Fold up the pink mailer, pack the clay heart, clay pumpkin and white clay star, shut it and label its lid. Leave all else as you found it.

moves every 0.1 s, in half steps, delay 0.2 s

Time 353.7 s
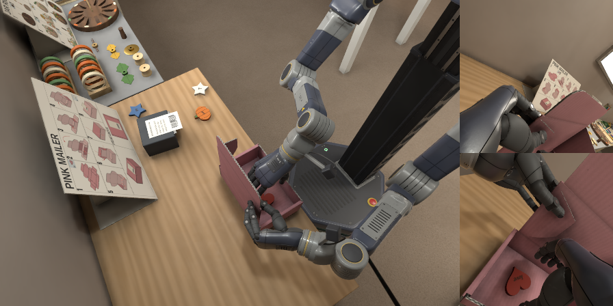C561 R520684324494600496415493448080t515499624i521594626m504594625r487594622l473593607e546666412 L506662303452517586587500549003t514471624i521453625m504453625r488453621l472451609e611672322

R501492578490498515500e567536579
R474498585495496509500
R456500591498496506500r501500500
R451500594499498504500
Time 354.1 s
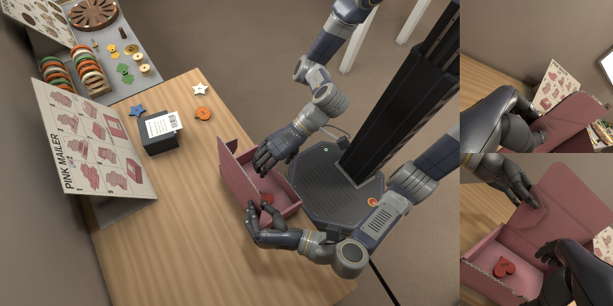C561 R524679338480597488417477449081t515498624i521594626m504594625r487595622l473593607e559675426 L506662303452517586587500549003t514471624i521453625m504453625r488453621l472451609e611672322

R452500593497496503500
R448500589499490502500
R442502587502486501500
R436502585503480500500
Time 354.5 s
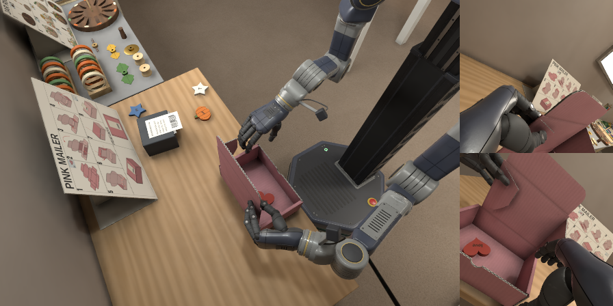C561 R512679360478596484420473446081t515498624i521594626m504594625r488595622l473593607e582678435 L506662303452517586587500549003t514471624i521453625m504453625r488453621l472451609e611672322

R431502581504476498500
R429502577505474497500
R429502574507470495500
R430500569511468493500
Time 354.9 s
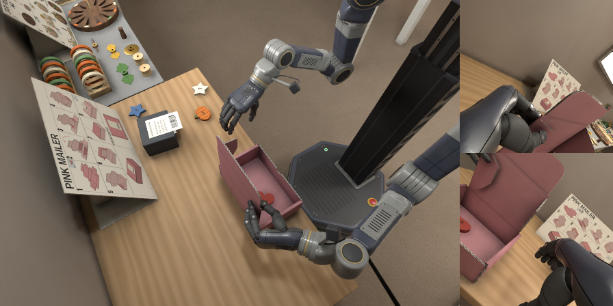C561 R497680378482597484429475434081t515498624i521594626m504594625r488595622l473593607e583678434 L506662303452517586587500549003t514471624i521453625m504453625r488453621l472451609e611672322

R431500562512466495500e395476546
R432500558512466495500
R435502558514468493500
R435500550514468493500
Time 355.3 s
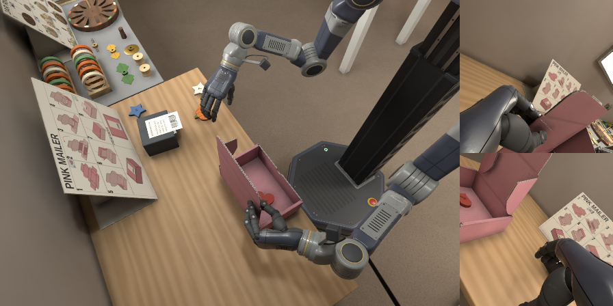C561 R481680393490599488448484416081t515498624i521594626m504594625r488595622l473593607e563675441 L506662303451517586587500549003t514471624i521453625m504453625r488453621l472451609e611672322

R438500545512468495500
R441502537512466495500
R447502529511468493500
R469500516508482496500
